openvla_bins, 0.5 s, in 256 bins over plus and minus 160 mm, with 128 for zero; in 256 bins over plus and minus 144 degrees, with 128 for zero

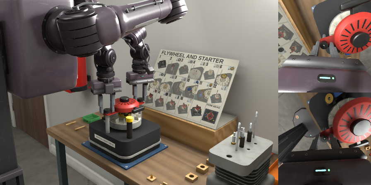R -127 67 1112, 0 95 30, 92 -12 38, 33. L 3 26 1239, 0 95 30, -92 12 -38, 32. Base. Camera 598, 0 -95 -30

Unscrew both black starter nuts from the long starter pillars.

128 128 128 128 112 123 33 128 128 128 128 112 123 34 128 128 128
